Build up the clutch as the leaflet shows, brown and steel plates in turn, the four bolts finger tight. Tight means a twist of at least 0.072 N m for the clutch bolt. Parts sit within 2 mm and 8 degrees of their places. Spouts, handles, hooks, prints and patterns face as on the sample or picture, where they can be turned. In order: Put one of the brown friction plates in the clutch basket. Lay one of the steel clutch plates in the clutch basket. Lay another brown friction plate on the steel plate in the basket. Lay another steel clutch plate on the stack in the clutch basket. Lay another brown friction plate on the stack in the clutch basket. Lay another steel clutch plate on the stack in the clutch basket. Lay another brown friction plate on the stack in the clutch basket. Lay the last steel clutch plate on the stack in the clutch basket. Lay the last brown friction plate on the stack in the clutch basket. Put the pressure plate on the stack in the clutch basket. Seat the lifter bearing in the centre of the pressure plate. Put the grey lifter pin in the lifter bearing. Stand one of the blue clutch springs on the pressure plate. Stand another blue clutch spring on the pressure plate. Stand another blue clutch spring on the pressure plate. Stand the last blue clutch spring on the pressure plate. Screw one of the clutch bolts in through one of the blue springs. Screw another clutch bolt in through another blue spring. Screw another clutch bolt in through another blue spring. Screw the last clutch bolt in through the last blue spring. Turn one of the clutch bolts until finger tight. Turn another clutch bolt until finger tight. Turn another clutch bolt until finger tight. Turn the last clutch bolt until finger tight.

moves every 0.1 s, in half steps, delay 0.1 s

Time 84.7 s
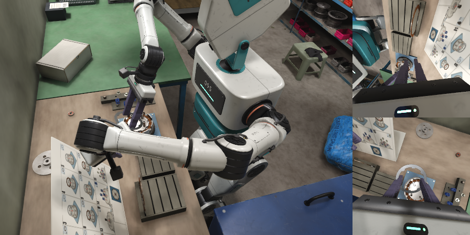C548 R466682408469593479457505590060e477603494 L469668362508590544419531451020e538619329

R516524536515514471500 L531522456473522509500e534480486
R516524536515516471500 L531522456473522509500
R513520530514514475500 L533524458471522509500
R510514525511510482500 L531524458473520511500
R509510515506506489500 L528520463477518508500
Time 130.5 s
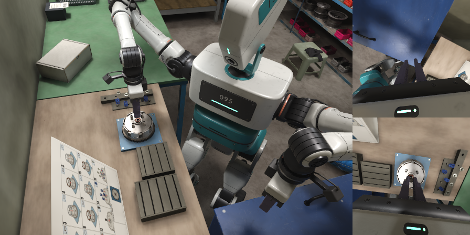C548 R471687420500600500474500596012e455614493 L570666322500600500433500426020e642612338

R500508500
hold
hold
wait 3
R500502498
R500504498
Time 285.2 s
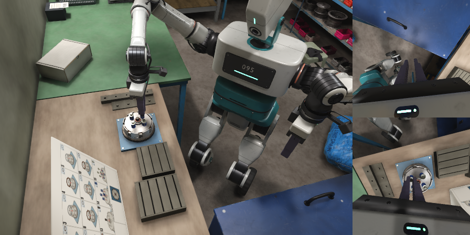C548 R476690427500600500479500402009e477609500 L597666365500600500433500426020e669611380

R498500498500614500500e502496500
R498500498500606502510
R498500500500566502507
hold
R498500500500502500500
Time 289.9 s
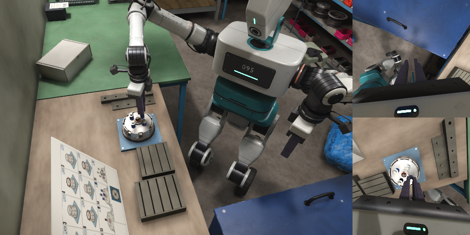C548 R475690427500600500530500595009e472618501 L597666365500600500433500426020e669611380

R500500498500612500500
R500500498500614500500e510482496
R500500498500614502500
R500500498500614502500
R500500498500614500500e514480498
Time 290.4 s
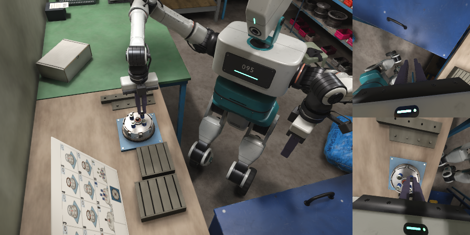C548 R476690427500600500598500518009e475613501 L597666365500600500433500426020e669611380

R500500498500614500500
R500500498500614500500e506492499
R500500498500612502500e498502500
R498500498500612502500e498504500
R498500498500614502500e502498500
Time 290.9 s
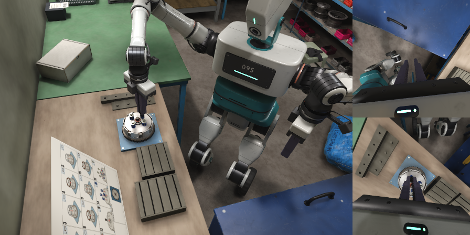C548 R476690427500600501561500421009e477609500 L597666365500600500433500426020e669611380

R498500498500614502500e500498500
R498500498500614502500e498502500
R498500498498614500500e500500502
R498500498500612500500e500500502
R498500500500612502500e502498498
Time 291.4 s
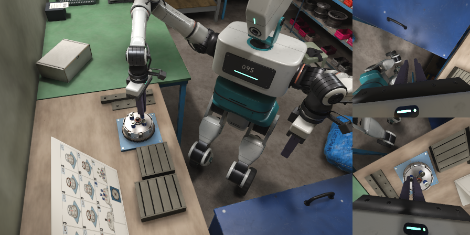C548 R476690426501600500458500409009e477609500 L597666365500600500433500426020e669611380

R498500500500606502510
R498500500500566500507
R498500500500522500500
hold
R500500500500492500500
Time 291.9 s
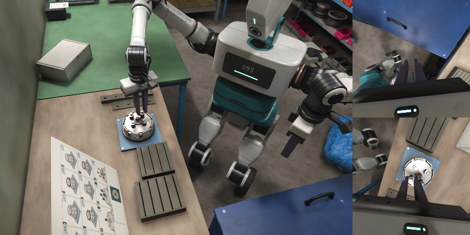C548 R475690426500600500413500451019e479607500 L597666365500600500433500426020e669611380

R502500500500452500500
R500500500500408500500e482524503
R500502500500390500500
R500502500500386500500
R500500500500386500500e484524503
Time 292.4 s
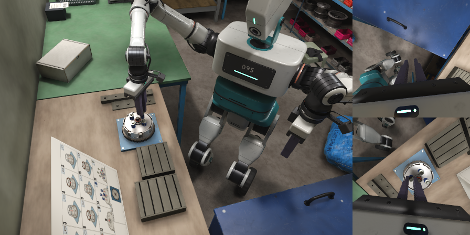C548 R475691426500600500464500407016e476611501 L597666365500600500433500426020e669611380

R500500500500386500500
R500502502500386500500
R500500500500386500500e488522502
R500500500500388500500
R500500500500388500500
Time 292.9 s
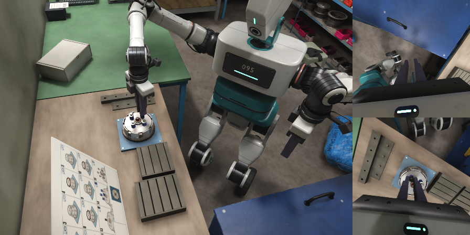C548 R476691426500600500567500426016e472617501 L597666365500600500433500426020e669611380

R500500500500386500500e490518502
R500500500500386500500
R500500500500386500500
R500500500500386500500e494516499
R500500500500388500500
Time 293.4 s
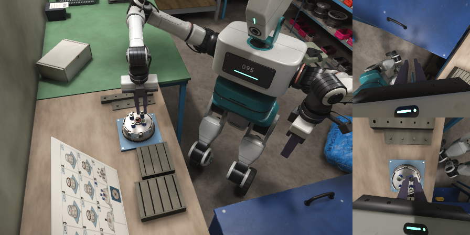C548 R476690426500600500597500525016e470621501 L597666365500600500433500426020e669611380

R500500500500388498500e500500500
R500500500500386498500
R500500500500386500500
R500500500500386500500e502498500
R500500500500386500500
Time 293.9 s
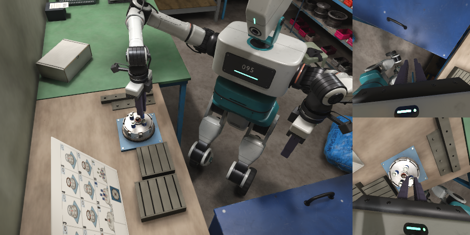C548 R475691426500600500523500597016e469623501 L597666365500600500433500426020e669611380

R500500500500386500500
R500500500500388500500e500498498
R500500500500388500500
R500500500500394500484
R500500500500434500500
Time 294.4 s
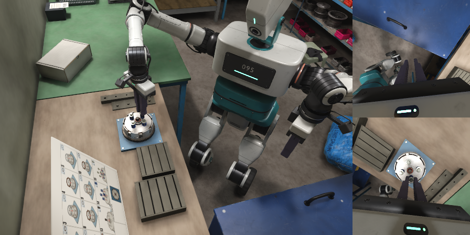C548 R476691426500600500425500566016e470622501 L597666365500600500433500426020e669611380

R500500500500478500500
hold
hold
hold
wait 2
R500500500500548500500
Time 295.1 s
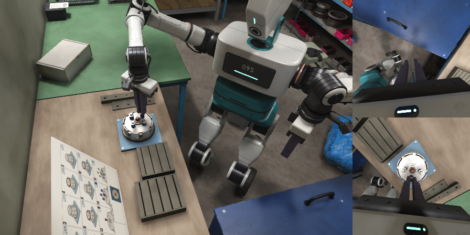C548 R475690426500600500414500551009e469623501 L597666365500600500433500426020e669611380

R500500500500596500500
R500500500500612500500e506488499
R500500500500614500500
R500500500500614500500
R500500500500614500500e508486499
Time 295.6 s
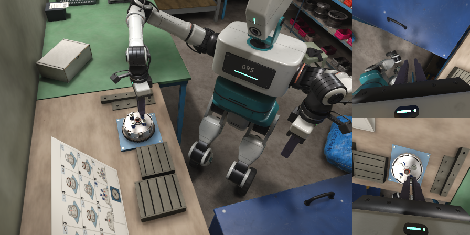C548 R475690427500600500476500597009e471620502 L597666365500600500433500426020e669611380

R500500500500614500500
R500500500500612500500
R500500498500612500500e510482496
R500500498500614500500
R500500498500614500500
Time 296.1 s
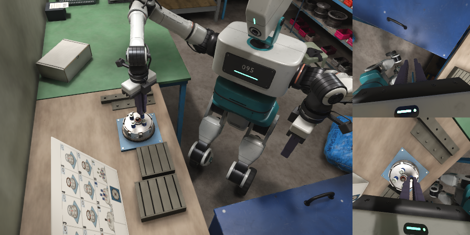C548 R475691427500600500575500566009e473615501 L597666365500600500433500426020e669611380

R500500498500614500500e511482496
R500500498500614500500
R500500498500614500500
R500500498500612502500e506492497
R498500498500612502500
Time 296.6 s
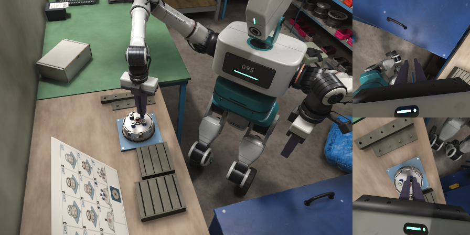C548 R476691427501600500593500464009e477609500 L597666365500600500433500426020e669611380

R498500498500614500500e500500500
R498500498500614500500e496506501
R498500498500614502500e496504501
R498500498500614502500e500498500
R498500498500614502500e502498500
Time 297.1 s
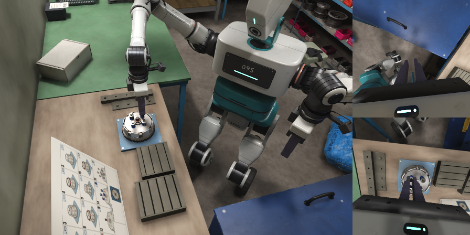C548 R476691427500600500511500401009e477609500 L597666365500600500433500426020e669611380

R498500498500614500500e498504500
R498500500500612500500e500500502
R498500500500604502510
R498500500500566502507
hold
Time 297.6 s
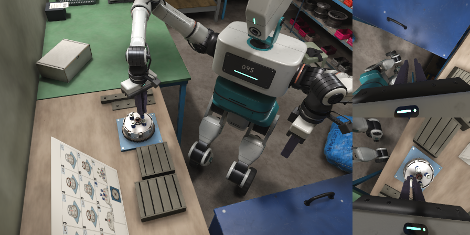C548 R476691426500600500419500442009e478608500 L597666365500600500433500426020e669611380

hold
R500500500500492500500
R500500500500452500500e487516504
R500502500500408500500
R500502500500390500500
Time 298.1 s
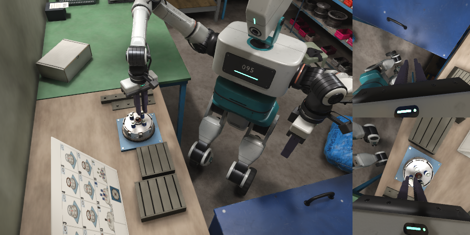C548 R475691426500600500422500437016e478608500 L597666365500600500433500426020e669611380

R500500500500386500500e485526505
R500500500500386500500
R500500500500388500500
R500500500500386500500e486522502
R500500500500386500500
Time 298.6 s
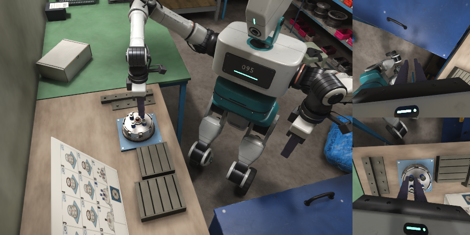C548 R475691426500600500518500402016e474614501 L597666365500600500433500426020e669611380

R500500500500388500500
R500500500500386500500e490520502
R500500500500386500500
R500502500500388500500
R500500500500386500500e492516501
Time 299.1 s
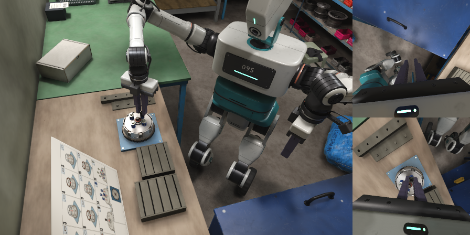C548 R475691426500600500596500471016e471620501 L597666365500600500433500426020e669611380

R500500502500386500500
R500500500500386500500
R500500500500386500500
R500500500502388500500
R500500500502388500500
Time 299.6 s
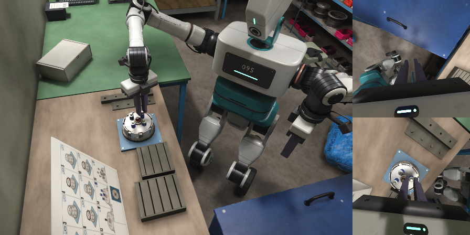C548 R475691426500600500570500572016e469623502 L597666365500600500433500426020e669611380

R500500500500386500500e504492499
R500500500500386500500
R502500500500386500500
R500500500500386500500e500500500
R500500500500386500500
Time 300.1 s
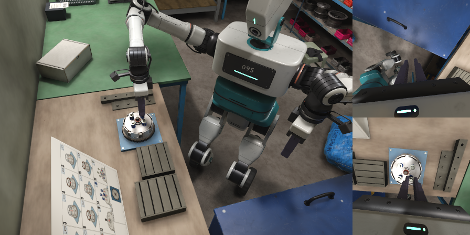C548 R476691426500600500469500595016e470623501 L597666365500600500433500426020e669611380

R500500500500394500484
R500500500502436500500
R500500500502478500500
R500500500
hold
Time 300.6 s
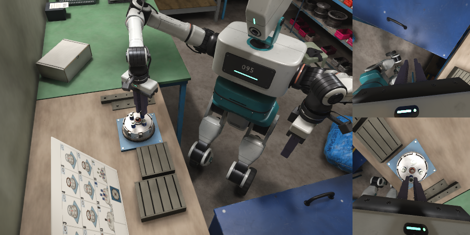C548 R475691426500600501413500550010e469623501 L597666365500600500433500426020e669611380

hold
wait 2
R500500500500550500500
R500500500500598500500
R500500500500612500500e504488501
R500500500500612500500
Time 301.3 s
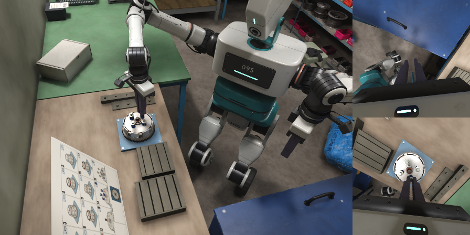C548 R475691426500600500446500584009e470621501 L597666365500600500433500426020e669611380

R500500500500614500500
R500500500500614500500e508486501
R500500500500612502500
R500500500500614502500
R500500498500614500500e508484499
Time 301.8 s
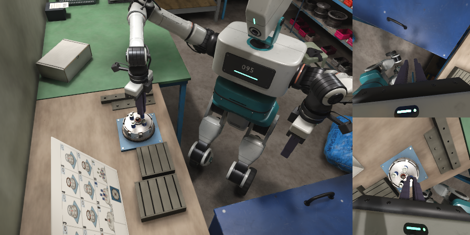C548 R475691427500600500550500587009e472617501 L597666365500600500433500426020e669611380

R500500498500614500500
R500500498500614500500
R500500498498612500500
R500500498498612502500e514480498
R500500498500614502500
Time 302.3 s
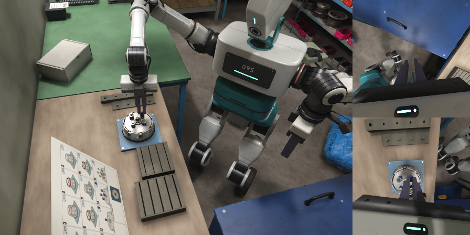C548 R476691427500600500600500496009e476611501 L597666365500600500433500426020e669611380

R500500498500614500500e504494497
R500500498500614500500e502498500
R498500498500614500500e500500500
R498500498500614502500e498502500
R498500498500614502500e498502500
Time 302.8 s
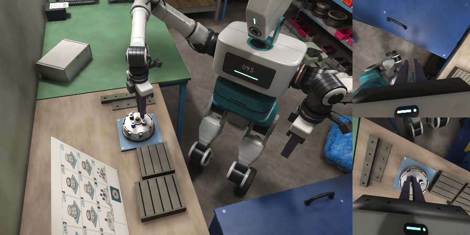C548 R476691427500600500542500409009e477609500 L597666365500600500433500426020e669611380

R498500498500612500500e502498500
R498500498500612500500e502498500
R498500498500614502500e498502500
R498500500500614502500e500500500
R498500500500606500510
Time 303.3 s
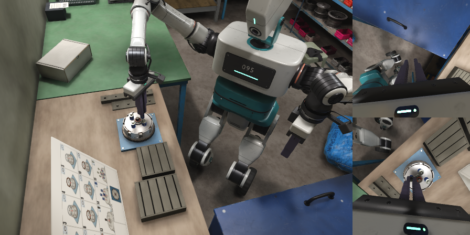C548 R476691426500600500439500420009e477609500 L597666365500600500433500426020e669611380

R498500500500566500507
hold
hold
hold
hold
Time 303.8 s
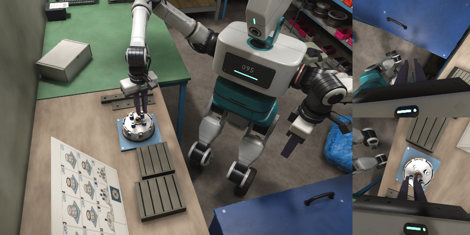C548 R475691426500600500413500450016e479607500 L597666365500600500433500426020e669611380

R500500500500492500500
R500500500500452500500e488514502
R500500500500408500500
R500502500500390500500
R502502500500388500500e485526505
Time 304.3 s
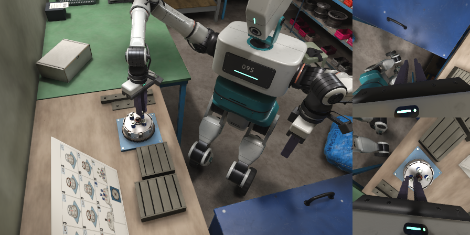C548 R475691427500600500445500416016e477610500 L597666365500600500433500426020e669611380

R500500500500388500500
R500500500500386500500
R500500500500386500500e486522502
R500500500500386500500
R500500500500386500500
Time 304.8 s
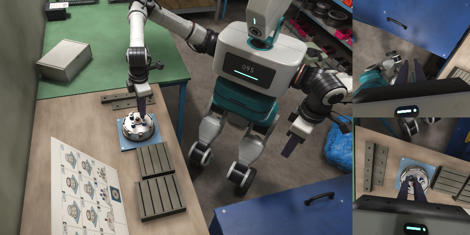C548 R475691426500600500549500413016e473616501 L597666365500600500433500426020e669611380

R500500500500388500500e490520502
R500500500500388500500
R500502500500386500500
R500500500500386498500e492516501
R500500500500386498500
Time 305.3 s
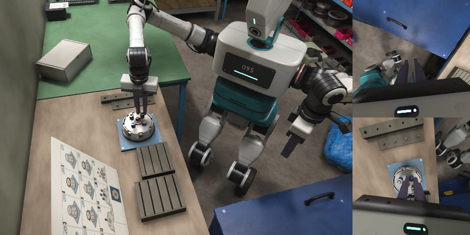C548 R476691426500600500600500503016e471620501 L597666365500600500433500426020e669611380

R500500500500386500500
R500500500500386500500
R500500500500388500500
R500500500500388500500
R500500500500386500500e504492499
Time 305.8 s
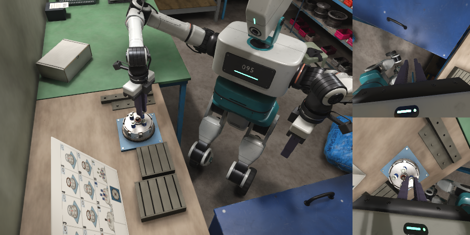C548 R475691426500600500544500590016e469623501 L597666365500600500433500426020e669611380

R500500500500386500500
R500500500500386500500
R500500500500386500500e502496500
R500500500500386500500
R500500500500394500484
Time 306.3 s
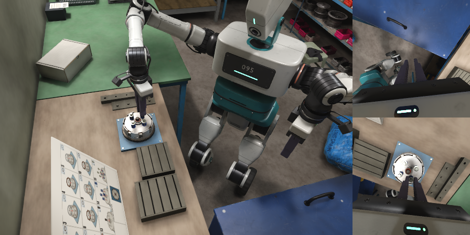C548 R475691426500600500440500580016e470622501 L597666365500600500433500426020e669611380

R500500500500436500500
R500500500500478500500
hold
hold
hold
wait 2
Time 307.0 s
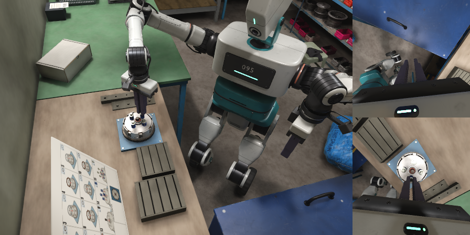C548 R475691426500600500413500550009e469623501 L597666365500600500433500426020e669611380

hold
R500500502500548500500
R500500502500594500500e504490499
R500500502502610500500
R500500500502612500500
R502500500500610500500e506488499
